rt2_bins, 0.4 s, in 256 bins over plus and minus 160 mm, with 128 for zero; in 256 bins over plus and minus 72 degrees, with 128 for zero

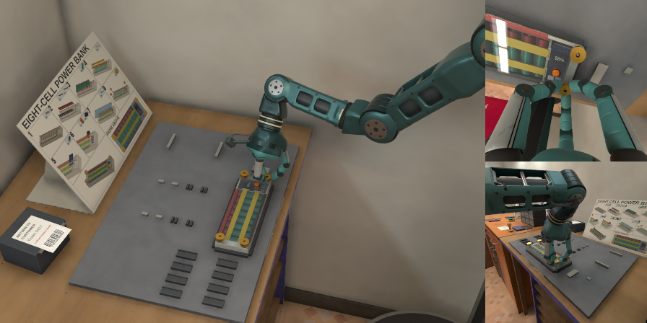R 539 -36 58, -2 -1 -100, -17 -99 1, 16, tips 0 -17 152, 13 7 152, -14 8 152. Base. Camera 210 1156 1267, 23 -69 -68, -95 -31 0

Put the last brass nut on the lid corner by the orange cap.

0 127 128 129 128 128 40 254 128 128 128 128 128 128 128 128 128 128 128 128
